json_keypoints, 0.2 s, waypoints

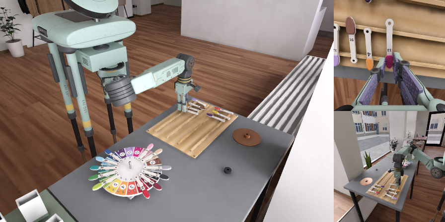R 517 219 42, 0 0 -100, 26 -97 0, 17. Base. Camera 1204 -535 690, -61 57 -55, 68 73 -1
{"arm": {"points": [516.6, 218.8, 161.8, 512.2, 236.6, 41.8, 521.6, 201.1, 41.8]}, "base": [0.0, 0.0, 0.000]}

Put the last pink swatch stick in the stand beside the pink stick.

{"arm": {"points": [521.8, 198.5, 177.6, 518.8, 214.1, 57.6, 525.6, 183.0, 57.6]}, "base": [-0.1, 0.0, 0.000]}
